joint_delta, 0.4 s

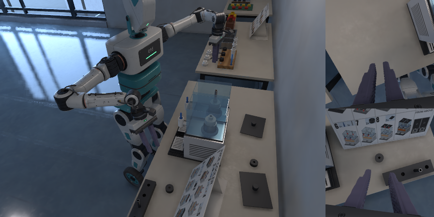R joints 103 86 -100 118 79 -77 42, 442 -421 994, 34 -5 -94, -16 -99 0, 38. L joints 113 60 -94 106 106 -102 -133, 420 300 1100, 0 -1 -100, 0 -100 1, 16. Torso joints 398. Base. Camera 922 -961 1809, -47 62 -63, 83 56 -6

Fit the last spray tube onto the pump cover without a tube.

R446520495375470550509500 B500500500
